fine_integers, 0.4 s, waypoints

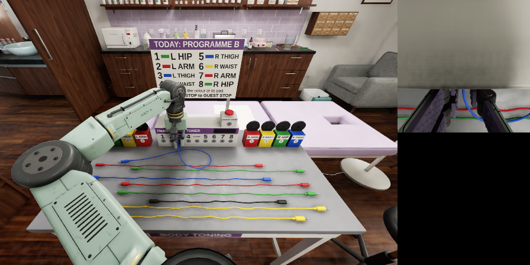R 734 88 57, 2 0 -100, -1 -100 0, 11. Base. Head 0 39. Camera 241 0 513, 78 0 -63, 0 -100 0
73355,8832,5668,31387,-149,327,1134,0,0,0,-14,6799

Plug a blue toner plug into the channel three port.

74335,8850,5567,31388,-141,535,31,15,-2,-1,-16,6800
